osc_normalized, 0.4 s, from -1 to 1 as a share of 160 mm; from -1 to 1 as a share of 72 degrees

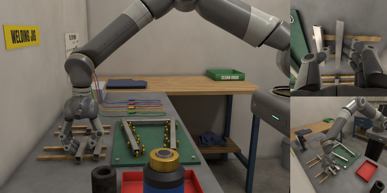R 721 -102 34, 5 0 -100, 100 1 5, 26, tips 0 -26 175, 30 24 178, 0 24 178, -30 24 178. Base. Camera 548 740 417, -5 -97 -25, -100 5 0

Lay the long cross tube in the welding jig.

[0.000, 0.000, 0.000, 0.000, 0.000, 0.000, 0.78, 0.000, 0.022, 0.001, 0.000, -0.029, 0.001, 0.000, -0.032, 0.000, 0.000, -0.032, 0.000, 0.000, 0.000, 0.000]
